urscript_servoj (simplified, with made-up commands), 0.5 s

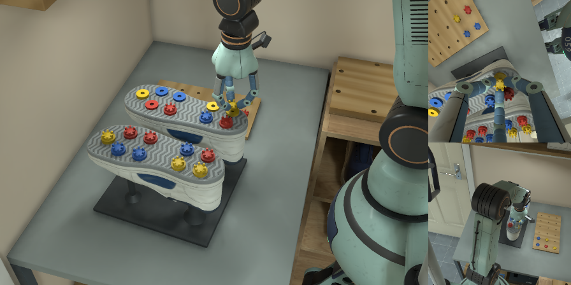R joints 14 4 125 2 44 -137, 347 -88 222, 1 -1 -100, -52 85 -1, 17, tips 0 -16 147, 14 8 146, -15 8 147. Torso joints 303. Base. Camera 144 714 895, 21 -69 -70, -95 -30 1
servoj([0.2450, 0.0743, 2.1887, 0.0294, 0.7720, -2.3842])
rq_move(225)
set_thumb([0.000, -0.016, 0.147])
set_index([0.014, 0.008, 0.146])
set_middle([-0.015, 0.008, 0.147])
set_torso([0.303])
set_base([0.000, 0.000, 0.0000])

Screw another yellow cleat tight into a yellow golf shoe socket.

servoj([0.2426, 0.0954, 2.1955, 0.0275, 0.7480, -1.9981])
rq_move(252)
set_thumb([0.000, -0.009, 0.144])
set_index([0.007, 0.004, 0.143])
set_middle([-0.008, 0.003, 0.143])
